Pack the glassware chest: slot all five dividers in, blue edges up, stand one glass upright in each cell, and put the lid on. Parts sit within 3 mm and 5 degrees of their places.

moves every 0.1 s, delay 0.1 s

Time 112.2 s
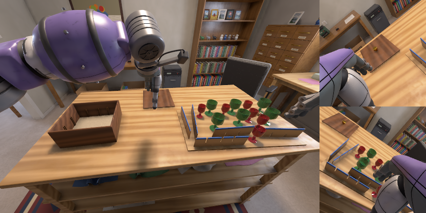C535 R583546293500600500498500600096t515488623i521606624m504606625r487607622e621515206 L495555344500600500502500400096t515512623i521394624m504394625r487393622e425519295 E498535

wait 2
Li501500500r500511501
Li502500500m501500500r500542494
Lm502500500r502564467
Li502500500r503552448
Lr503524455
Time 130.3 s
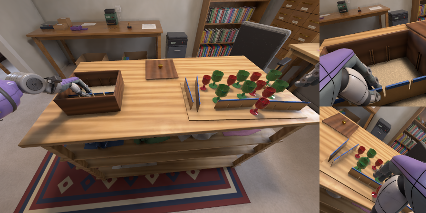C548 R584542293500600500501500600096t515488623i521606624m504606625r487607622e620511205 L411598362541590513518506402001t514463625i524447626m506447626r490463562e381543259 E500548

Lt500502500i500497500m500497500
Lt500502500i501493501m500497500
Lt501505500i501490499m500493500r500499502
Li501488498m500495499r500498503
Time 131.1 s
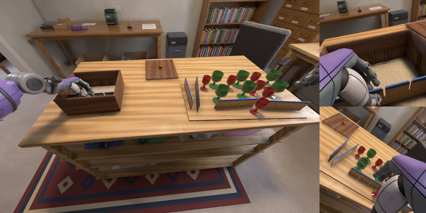C548 R584542293500600500501500600096t515488623i521606624m504606625r487607622e620511205 L411598362541590513518506402013t515467624i524439625m506440625r490460565e381543259 E500548

hold
hold
hold
L500492500
L500482500
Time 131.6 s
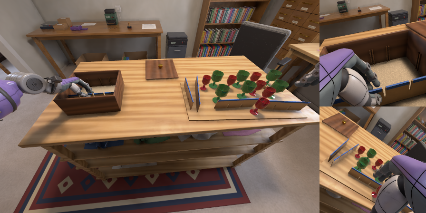C548 R584542293500600500501500600096t515488623i521606624m504606625r487607622e620511205 L411598362541590513518506402012t515467624i524440626m506440625r490460566e381542259 E500548

L500468500e497487498
L502460500500499501500e496483496
L513458498499493503500
L527467496497487507500
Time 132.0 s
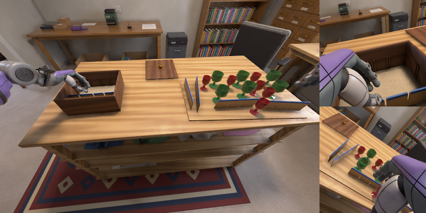C548 R584542293500600500501500600096t515488623i521606624m504606625r487607622e621511205 L412585362540590514519506402012t515467624i524440626m506440625r490460566e380536258 E500548

L540478495496480510500
L547494496495475511500
L551500497495473512500
L552502497494472512500
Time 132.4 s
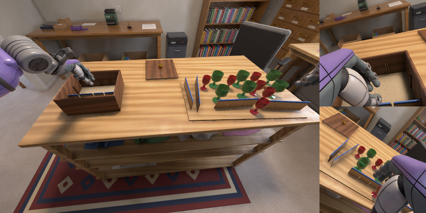C548 R584542293500600500501500600096t515488623i521606624m504606625r487607622e621511205 L428578360523596518547505412012t515467624i524440626m506440625r490460566e386535270 E500548

L552502496492472511500
L551503495490473510500e561498557
L546502496490476508500e559496546
L540502497491479507500e556493536
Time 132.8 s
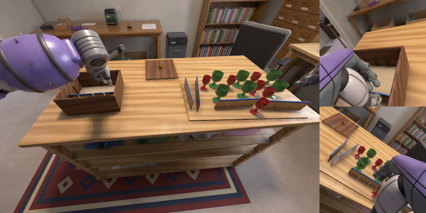C548 R584542293500600500501500600096t515488623i521606624m504606625r487607622e620511205 L448578358502599512576506435012t515467624i524440626m506440625r490460566e408535292 E500548

L529503497493485504500e543493524
L518501498496491503500e528493514
L508501499498495501500e513496506
hold
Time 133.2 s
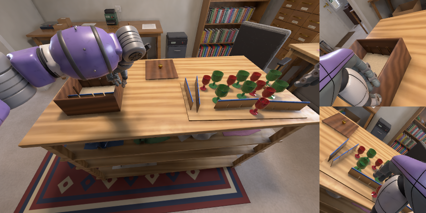C548 R584542293500600500501500600096t515488623i521606624m504606625r487607622e620511205 L457579357495600504587506450012t515467624i524440626m506440625r490460566e420533298 E500548

L500500500499500500500
hold
hold
hold
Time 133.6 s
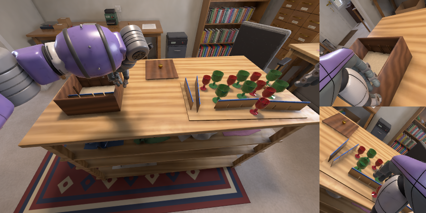C548 R584542293500600500501500600096t515488623i521606624m504606625r487607622e620511205 L458579356494600503587506452012t515467624i524440626m506440625r490460566e422533299 E500548

B500499500
B500497501
B501494502
B501491503
B502489504
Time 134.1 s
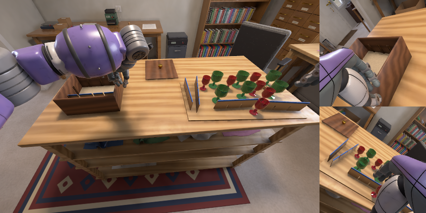C548 R584542293500600500501500600096t515488623i521606624m504606625r487607622e621511205 L458579357495600503587506451012t515467624i524440626m506440625r490460566e422533299 E500548

B502487505
B502484505
B502482506
B502480507
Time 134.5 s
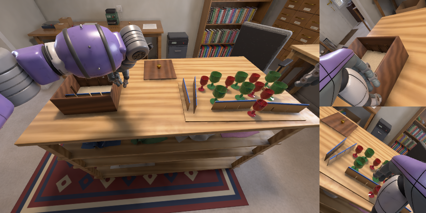C548 R584542293500600500501500600096t515488623i521606624m504606625r487607622e621511205 L458579357495600503587506451012t515467624i524440626m506440625r490460566e422533299 E500548

B503478507
B503475508
B504473509
B504472509
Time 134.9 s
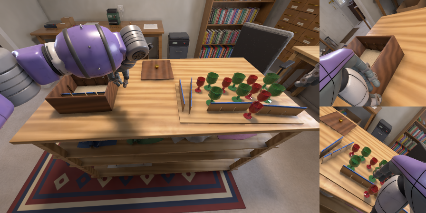C548 R584542293500600500501500600096t515488623i521606624m504606625r487607622e620511205 L458579356495600503587506451012t515467624i524440626m506440625r490460566e422533299 E500548

L500500500 B504470510
B504468511
B504467511
B504465512
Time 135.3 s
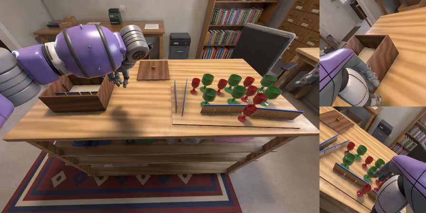C548 R584542293500600500501500600096t515488623i521606624m504606625r487607622e621511205 L458579357495600503587506451012t515467624i524440626m506440625r490460566e422533299 E500548

B505464512
B505463512
B505461513
B505461513
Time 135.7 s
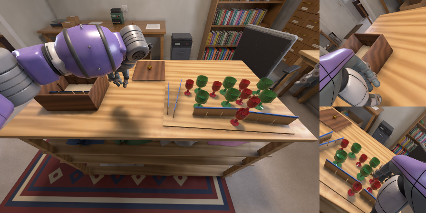C548 R584542293500600500501500600096t515488623i521606624m504606625r487607622e620511205 L458579356495600503587506451012t515467624i524440626m506440625r490460566e422533299 E500548

B506459514
B506459514
B506459514
B505459513
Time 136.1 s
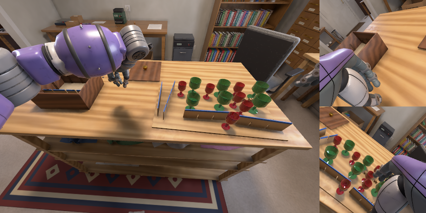C548 R584542293500600500501500600096t515488623i521606624m504606625r487607622e620511205 L458579356494600503587506451012t515467624i524440626m506440625r490460566e421533299 E500548

B505458514
B506458514
B506458514
B506458514
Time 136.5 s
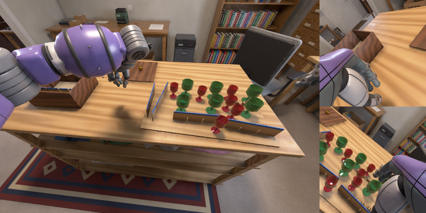C548 R584542293500600500501500600096t515488623i521606624m504606625r487607622e621511205 L458579357495600503587506451012t515467624i524440626m506440625r490460566e422533299 E500548

B505459514
B505460514
B505460513
B505461513
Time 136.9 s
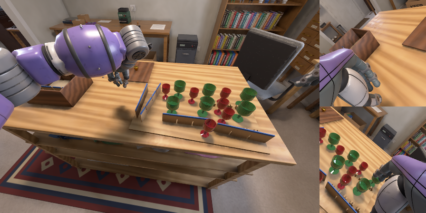C548 R584542293500600500501500600096t515488623i521606624m504606625r487607622e620511205 L458579357495600503587506451012t515467624i524440626m506440625r490460566e422533299 E500548

B505461513
B505462513
B505464512
B505466511
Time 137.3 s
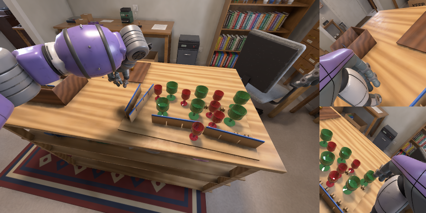C548 R584542293500600500501500600096t515488623i521606624m504606625r487607622e620511205 L458579357494600503587506452012t515467624i524440626m506440625r490460566e421533299 E500548

B505468511
B504470510
B504470510
B503472509
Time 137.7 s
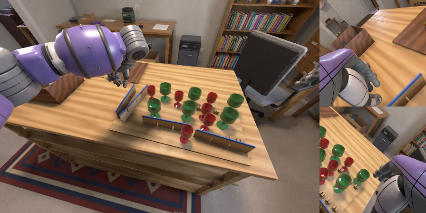C548 R584542293500600500501500600096t515488623i521606624m504606625r487607622e621511205 L458579357495600503587506451012t515467624i524440626m506440625r490460566e422533299 E500548

B503474509
B503476508
B503478507
B503481506
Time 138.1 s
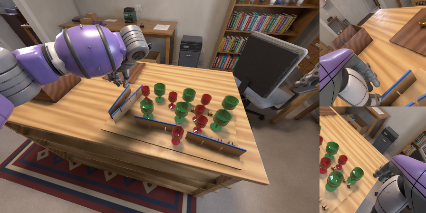C548 R584542293500600500501500600096t515488623i521606624m504606625r487607622e619511205 L458579357494600503587506452012t515467624i524440626m506440625r490460566e421533299 E500548

B502483506
B502485505
B501487504
B501490503
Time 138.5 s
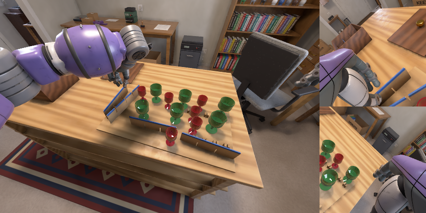C548 R584542293500600500501500600096t515488623i521606624m504606625r487607622e620511205 L458579357494600503587506452012t515467624i524440626m506440625r490460566e422533299 E500548

B501493503
B501495502
hold
hold
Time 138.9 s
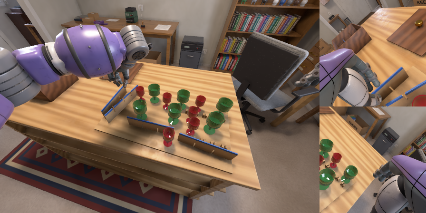C548 R584542293500600500501500600096t515488623i521606624m504606625r487607622e620511205 L458579356494600503587506452012t515467624i524440626m506440625r490460566e422533299 E500548

hold
hold
hold
L500501500
L500508500e500499500
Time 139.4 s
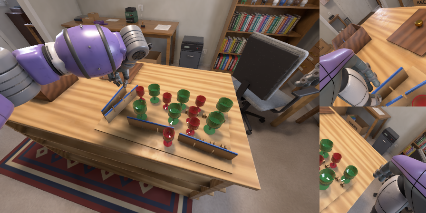C548 R584542293500600500501500600096t515488623i521606624m504606625r487607622e620511205 L458579357494600503587506451012t515467624i524440626m506440625r490460566e422533299 E500548

L500517500e500497500
L499525500e500497500
L499529501e502502501
L499529501e503508501
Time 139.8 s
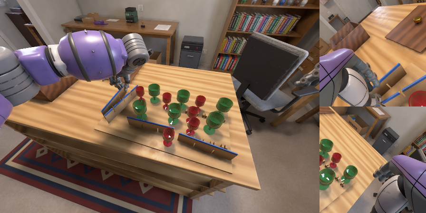C548 R584542293500600500501500600096t515488623i521606624m504606625r487607622e620511205 L458585357494600503587506451012t515467624i524440626m506440625r490460566e422532299 E500548

L499526500
L499521500
L500516500
L500508500
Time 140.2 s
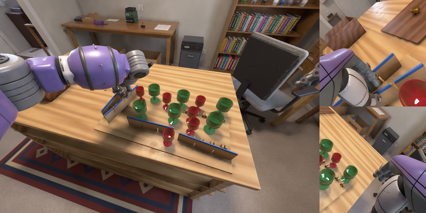C548 R584542293500600500501500600096t515488623i521606624m504606625r487607622e621511205 L458597357494600503587506451012t515467624i524440626m506440625r490460566e423537299 E500548

hold
hold
hold
Lt500496500i500505500m500505500
hold
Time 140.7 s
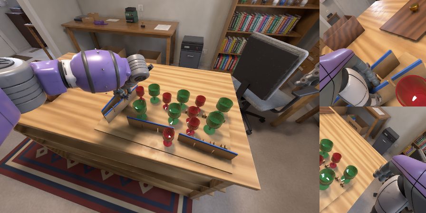C548 R584542293500600500501500600096t515488623i521606624m504606625r487607622e620511205 L458598357495600503587506451010t515466624i524441626m506440625r490460566e423537299 E500548

Lt500496500i500506500m500505500
Lt500496500i500506500m500505500
Lt500496500i500505500m500505500
Lt500499500i499503499m500502500
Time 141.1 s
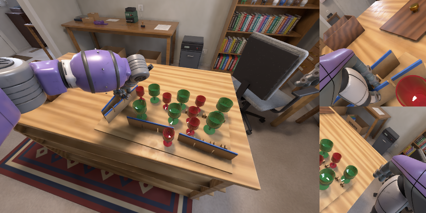C548 R584542293500600500501500600096t515488623i521606624m504606625r487607622e620511205 L458598357495600503587506451001t515462624i524446626m506446626r490460566e423537299 E500548

Lt500496498i499503498m500501498r500500499
Lt501491497i498504498m500502498r500500497
hold
Lm500504499r500500497
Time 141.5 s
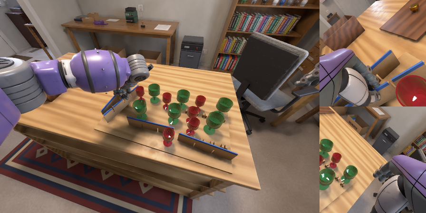C548 R584542293500600500501500600096t515488623i521606624m504606625r487607622e620511205 L458598357495600503587506451000t515461624i524447626m506446625r490460564e423537299 E500548

Lr500500497
Li499505498
Lr500500497
Lm499503498r500502499
hold
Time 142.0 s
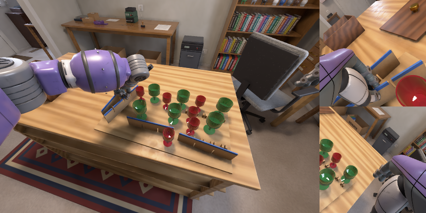C548 R584542293500600500501500600096t515488623i521606624m504606625r487607622e620511205 L458598357495600503587506451000t515461624i524448625m506447625r490460560e423537299 E500548

hold
Lt501492497r500501501
hold
hold
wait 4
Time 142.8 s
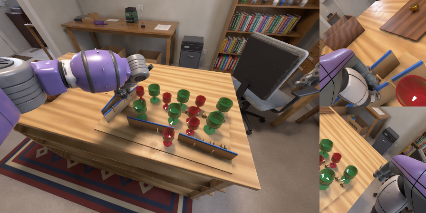C548 R584542293500600500501500600096t515488623i521606624m504606625r487607622e620511205 L458598357495600503587506451000t515461624i523448625m506447625r490462561e423537299 E500548

L500491500
L500479500
L500464500
L501453500e498473500
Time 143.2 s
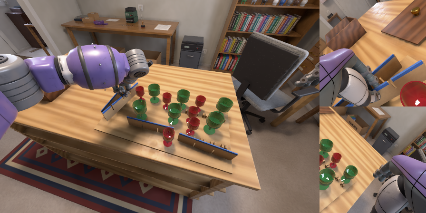C548 R584542293500600500501500600096t515488623i521606624m504606625r487607622e621511205 L458590357495600503587506451000t515461624i523448625m506447625r490462561e422534299 E500548

L501444500e499459499
L497443499500501500500e498450496
L481455499500508500500e480463488
L463468499500515500500e461477476
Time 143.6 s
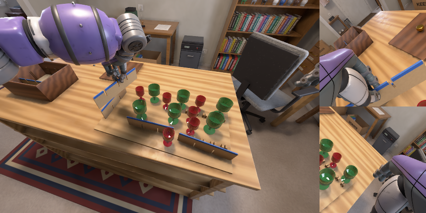C548 R584542293500600500501500600096t515488623i521606624m504606625r487607622e620511205 L455568357495600504585507448000t515461624i523448625m506447625r490462561e418517296 E500548

L448485498499521500500
L440496497499525500500
L439501497500525500500
L439501497500525500500
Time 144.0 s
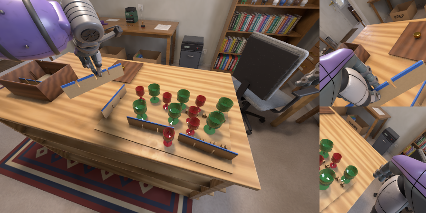C548 R584541293500600500501500600096t515488623i521606624m504606625r487607622e621511205 L432564356496600504564506423000t515461624i523448625m506447625r490462561e396517281 E500548

L438502497500526500500
L439502497500526500500
L438501497500526500500
L438501498500526500500
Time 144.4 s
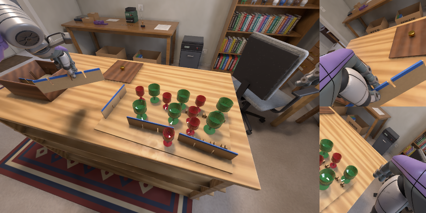C548 R584542293500600500501500600096t515488623i521606624m504606625r487607622e621511205 L406565355498600505531505405000t515461624i523448625m506447625r490462561e381522261 E500548

L439501498501526500500e486507472
L438502497501526500500e491504481
L441501497501525500500e497502493
L447502498500523501500
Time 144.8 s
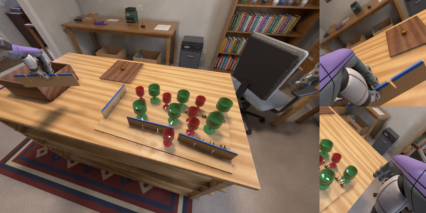C548 R584542293500600500501500600096t515488623i521606624m504606625r487607622e621511205 L381566354501600506496506400000t515461624i523448625m506447625r490462561e377525253 E500548

L461500499500518501500
L474500499501512501500
L488500500501506501500
hold
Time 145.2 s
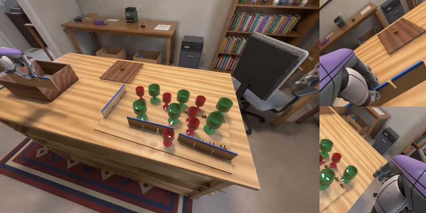C548 R584542293500600500501500600096t515488623i521606624m504606625r487607622e621511205 L369566354501600507477507403000t515461624i523448625m506447625r490462561e379526257 E500548

hold
hold
B500501500
B500504498
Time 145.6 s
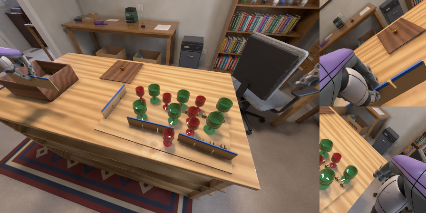C548 R584542293500600500501500600096t515488623i521606624m504606625r487607622e620511205 L369566354501600507477507403000t515461624i523448625m506447625r490462561e379526257 E500548

B501508496
L499500500 B502512494
B502516493
B503520491
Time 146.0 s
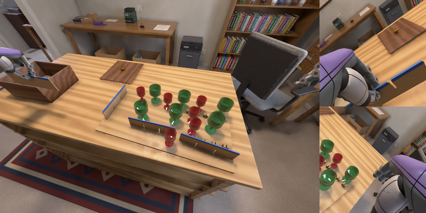C548 R584542293500600500501500600096t515488623i521606624m504606625r487607622e620511205 L369566354501600507477507403000t515461624i523448625m506447625r490462561e379526257 E500548

B503523489
B504526487
B504529486
B505532485
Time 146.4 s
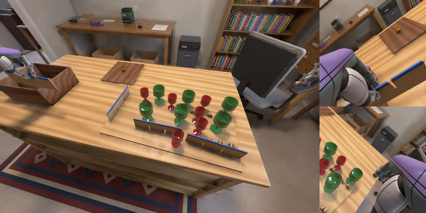C548 R584542293500600500501500600096t515488623i521606624m504606625r487607622e620511205 L369566354500600507477507403000t515461624i523448625m506447625r490462561e378526257 E500548

B505535484
B505536483
L500500500500501499500 B505538482
L500500500 B506538481
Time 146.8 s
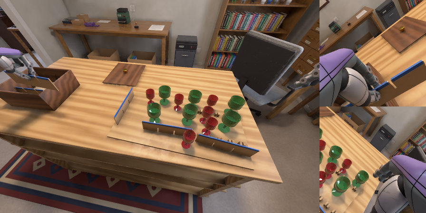C548 R584542293500600500501500600096t515488623i521606624m504606625r487607622e621511205 L369566354501600507477507403000t515461624i523448625m506447625r490462561e379526257 E500548

L501500500500500500500 B506540480
B506540481
L500500500 B506540481
B506539482
